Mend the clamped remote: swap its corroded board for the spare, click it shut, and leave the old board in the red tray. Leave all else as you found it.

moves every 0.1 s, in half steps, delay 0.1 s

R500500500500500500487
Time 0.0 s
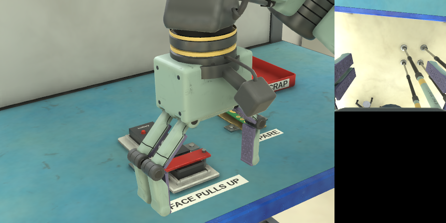C525 R507575356500600500582500557120e551543430

R499504514
R494508536500502500475
R490516563
R485520582500502500476
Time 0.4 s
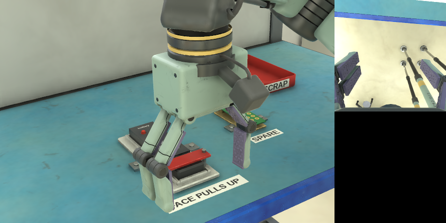C525 R506576362500600500582500557101e553544432

R484522594500502500500
R484524599500504500481
R484524599e551512536
R484524597503502500486e556498529
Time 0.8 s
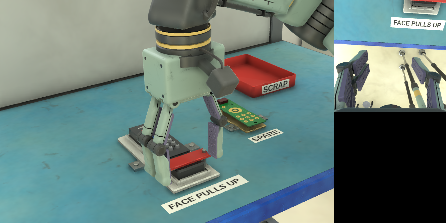C525 R502581382500600499584500555075e561552441

R484522597503504500500e547504526
R484524599500504500500
R483524598e537508519
R484524597501502502500e540496514
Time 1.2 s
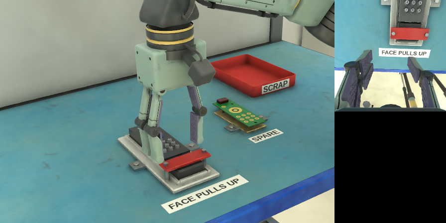C525 R499586403501600499585500553064e571554448

R484524599503504500500e531502513
R484524599
R485522585500502500500
R488516567501504502500
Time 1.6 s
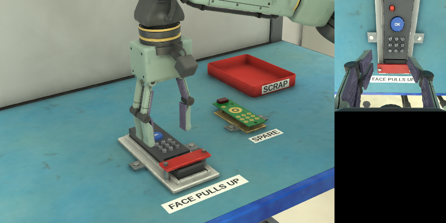C525 R495591425501600500586500552064e577555451

R492508540
R497504515
hold
hold
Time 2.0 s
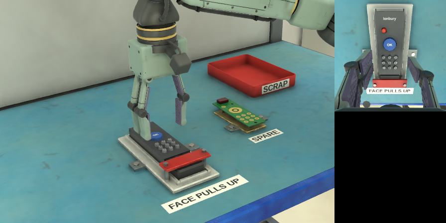C525 R493593432500600500586500550064e578557452

R500502497
R501520494
R502538493500498500494
R502540496
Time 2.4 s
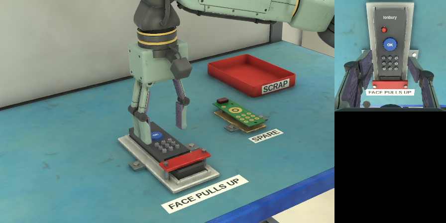C525 R494596431500600500586500550064e578558452

R502526499
R500516500
R500512500
hold
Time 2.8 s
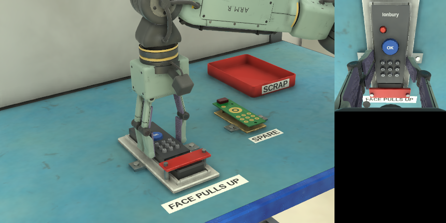C525 R494602431500600500586500551058e579561453

hold
R500500500500500500482
hold
hold
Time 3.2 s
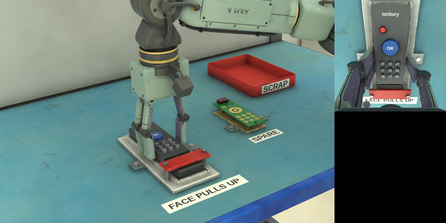C525 R494602431500600500586500551056e579561454

hold
hold
hold
hold
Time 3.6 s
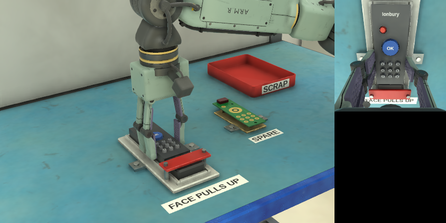C525 R494602431500600500586500551051e579561454

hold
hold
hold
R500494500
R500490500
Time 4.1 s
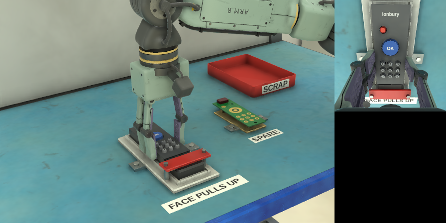C525 R494602431500600500586500551051e579561454

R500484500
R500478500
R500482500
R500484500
